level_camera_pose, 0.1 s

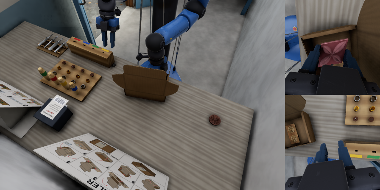R -173 560 628, -9 93 -35, -97 1 26, 28. L 76 668 488, 14 98 -10, -56 0 -83, 55. Base. Camera 770, -1 86 51, 100 1 0
R457640407491593465403501526028 L519667372514598490444500417055 B500500500

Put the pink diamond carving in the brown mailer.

L519674372514598490444500417045
